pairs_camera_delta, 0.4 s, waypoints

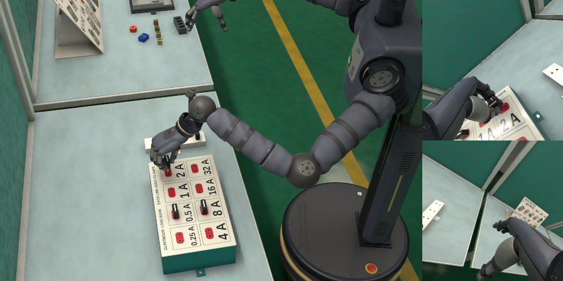R -13 -373 1785, 0 71 70, -100 -5 6, 96, tips 15 -12 123, 21 106 124, 4 106 125, -13 107 122, -28 104 102. L -128 57 1565, 0 72 70, 99 -11 11, 10, tips 15 -34 125, 21 -60 125, 4 -59 126, -13 -54 121, -28 -56 109. Camera 1279, 0 -71 -70

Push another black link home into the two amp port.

R: position x=+0 y=+0 z=+0 | L: position x=+1 y=+10 z=+10 rotation rx=-0.5 ry=+3.2 rz=+3.1 grip=-10 thumb thumb_x=+0 thumb_y=-7 thumb_z=-2 index index_x=+0 index_y=+3 index_z=-1 middle middle_x=+0 middle_y=+3 middle_z=-1 ring ring_x=+0 ring_y=+0 ring_z=+0 little little_x=+0 little_y=-1 little_z=+0
